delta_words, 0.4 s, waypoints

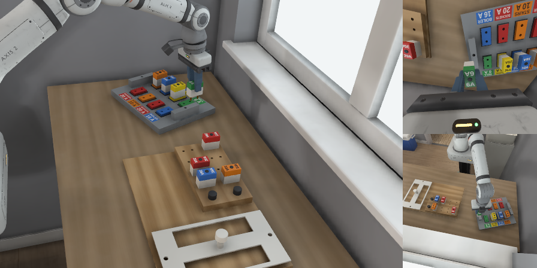R 27 642 1183, 8 100 5, -57 0 82, 23. Camera 776, 4 57 82, 100 -7 0

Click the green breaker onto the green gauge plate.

R left 20 down 27 away 64 ccw 5 close 23
